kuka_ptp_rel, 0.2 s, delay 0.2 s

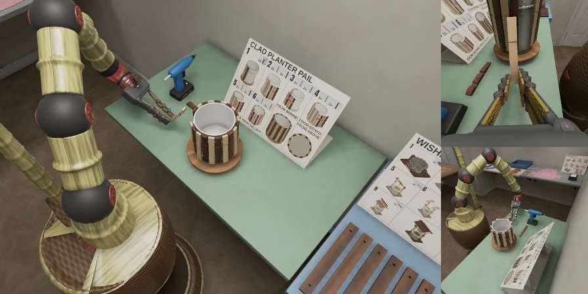R joints -51 32 17 104 -44 77 -22, 432 200 67, 21 -82 -52, -97 -24 -1, 18. Torso joints 124. Base. Camera 23 -472 1001, 40 38 -83, 69 -72 0

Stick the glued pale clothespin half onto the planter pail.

PTP_REL {A1 -0.30, A2 2.11, A3 4.35, A4 3.30, A5 -7.77, A6 4.71, A7 8.08}
GRIP(15.8)
